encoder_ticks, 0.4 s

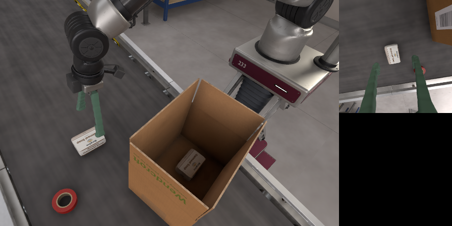R joints 11 60 -5 66 2 45 -14, 717 -175 926, 12 -8 -99, 0 100 -9, 96. Torso joints 276. Camera 833 235 1409, -49 -45 -74, -75 65 10
2172,2730,1992,2799,2069,2565,1884,96,276

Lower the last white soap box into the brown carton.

2190,2827,2001,2731,2073,2522,1875,96,276
